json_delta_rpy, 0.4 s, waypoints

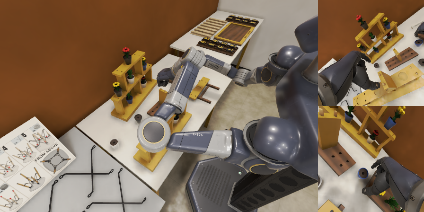R 595 -312 96, -1 0 -100, 97 23 -1, 50, tips 15 3 125, 15 91 126, 6 43 74, -10 40 66, -21 39 60. L 492 23 330, 2 -2 -100, -100 7 -2, 51, tips 15 -2 124, 15 -91 126, 7 -44 72, -10 -40 62, -22 -40 57. Base. Camera 202 530 846, 37 -55 -74, -84 -54 -2

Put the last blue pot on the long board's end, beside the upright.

{"right": {"position": {"x": 21.4, "y": 15.0, "z": -15.0}, "rotation": {"roll": -0.1, "pitch": -0.4, "yaw": 1.2}, "thumb": {"thumb_x": -0.1, "thumb_y": -0.3, "thumb_z": 0.0}, "index": {"index_x": 0.0, "index_y": 0.2, "index_z": 0.0}, "middle": {"middle_x": 0.0, "middle_y": 0.0, "middle_z": 0.3}, "ring": {"ring_x": -0.1, "ring_y": 0.4, "ring_z": -0.3}, "little": {"little_x": -0.2, "little_y": 0.0, "little_z": -0.4}}, "left": {"position": {"x": 125.6, "y": 45.9, "z": -79.7}, "rotation": {"roll": 0.6, "pitch": 0.9, "yaw": -8.0}, "thumb": {"thumb_x": 0.4, "thumb_y": 0.3, "thumb_z": 0.0}, "index": {"index_x": 0.1, "index_y": -0.5, "index_z": -0.1}, "middle": {"middle_x": 0.0, "middle_y": -0.1, "middle_z": 2.9}, "ring": {"ring_x": -0.6, "ring_y": -0.3, "ring_z": 4.0}, "little": {"little_x": 1.1, "little_y": 0.9, "little_z": 3.2}}, "base": {"forward": 0.0, "left": 0.2, "turn_left": 0.0}}
